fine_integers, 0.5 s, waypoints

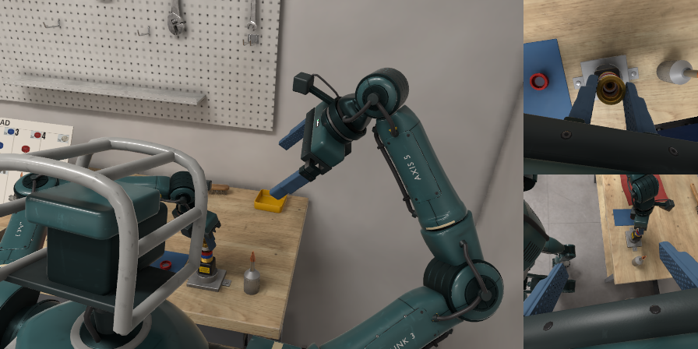R 322 -155 490, 15 67 -73, 94 12 31, 110. L 533 78 129, 34 -11 -94, -30 -95 0, 31. Base. Camera -321 -284 811, 86 22 -46, 27 -96 4
32198,-15502,49013,-16397,-20991,-9499,11000,53286,7813,12859,30037,-4604,5478,3110,0,0,0

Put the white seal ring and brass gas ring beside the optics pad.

32156,-15502,49039,-16396,-20994,-9504,11000,49499,14712,11306,30390,-2890,5493,2123,-20,14,0
